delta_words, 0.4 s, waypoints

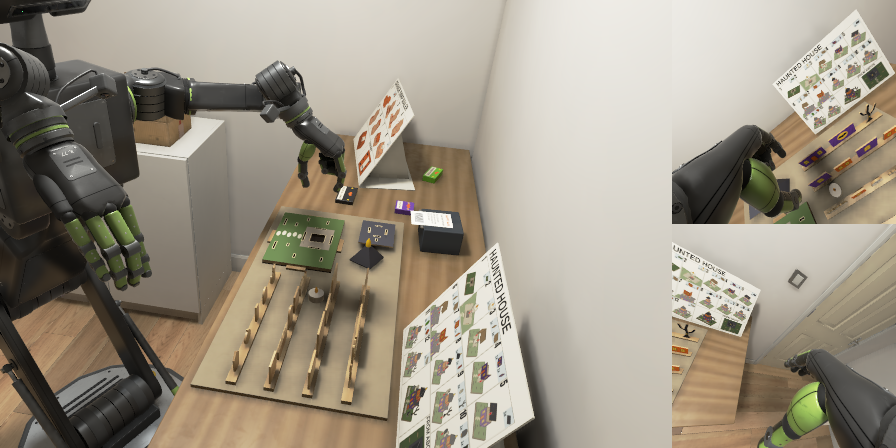R -253 378 527, 0 100 0, 83 0 -56, 96, tips 15 -12 123, 21 106 124, 4 106 125, -13 107 122, -28 104 102. L 3 491 968, 0 100 0, -98 0 20, 32, tips 15 -14 124, 15 -79 125, 6 -44 74, -10 -40 65, -21 -39 59. Base. Camera 806, 3 52 86, 100 -7 0

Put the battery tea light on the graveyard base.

R right 0 tipaway 0 L down 77 away 2 ccw 25 close 1t500500500i499499500m500500501r500500501l500500500 B500500500
